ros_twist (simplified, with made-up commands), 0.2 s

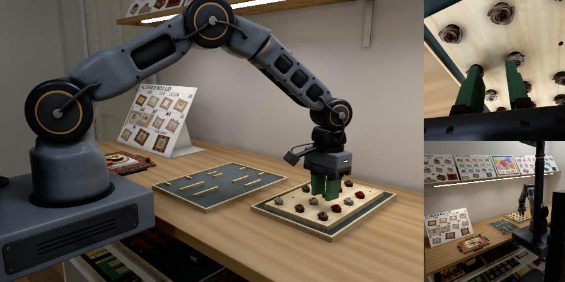R 542 -277 861, 0 0 -100, 18 98 0, 30. Base. Camera -180 -663 1165, 66 71 -22, 73 -68 -1

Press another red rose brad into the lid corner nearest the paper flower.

twist: {linear: {x: 0.012, y: -0.115, z: 0.001}, angular: {x: 0.00, y: 0.00, z: 0.00}}
gripper: {position: 0.030}
cmd_vel: {linear: {x: 0.000, y: 0.000}, angular: {z: 0.00}}
